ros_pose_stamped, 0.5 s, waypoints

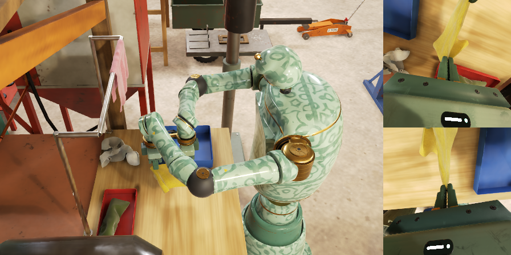R 416 80 171, 0 0 -100, 13 -99 0, 5. L 533 92 170, -1 -1 -100, -14 99 -1, 2. Base. Camera 403 1072 1235, 0 -75 -66, -100 1 0
right_pose: {position: {x: 0.4162, y: 0.0805, z: 0.1711}, orientation: {x: 0.998, y: 0.066, z: -0.001, w: 0.002}}
right_gripper: {position: 0.0046}
left_pose: {position: {x: 0.5327, y: 0.0923, z: 0.1703}, orientation: {x: 0.070, y: -0.998, z: 0.005, w: 0.003}}
left_gripper: {position: 0.0021}
base: {forward: 0.0000, left: 0.0000, turn_left: 0.000}

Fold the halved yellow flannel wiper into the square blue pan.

right_pose: {position: {x: 0.4253, y: 0.0238, z: 0.1933}, orientation: {x: 0.981, y: 0.193, z: 0.000, w: 0.016}}
right_gripper: {position: 0.0000}
left_pose: {position: {x: 0.5326, y: 0.0660, z: 0.1921}, orientation: {x: 0.191, y: -0.981, z: 0.016, w: -0.001}}
left_gripper: {position: 0.0000}
base: {forward: -0.0001, left: 0.0001, turn_left: 0.000}
